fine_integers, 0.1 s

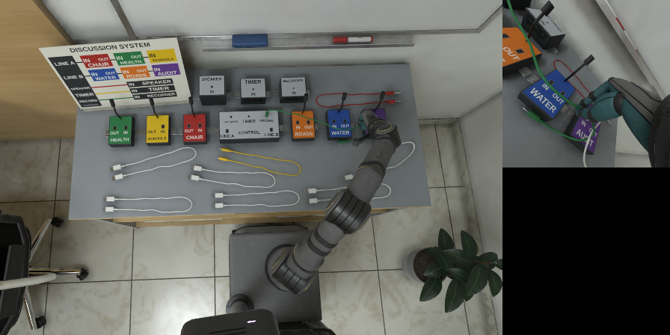R 528 -281 108, 0 -3 -100, 100 1 0, 0, tips 14 34 104, 19 41 105, 5 37 53. Base. Camera 113 136 1280, 23 -2 -97, -4 -100 2
52797,-28147,10805,21967,22132,-371,0,1418,3439,10441,1866,4112,10522,537,3724,5320,0,0,0

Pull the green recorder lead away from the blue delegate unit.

52506,-27592,10973,21964,22134,-371,0,1382,4763,9909,1621,2926,9956,537,3764,5281,1,20,1
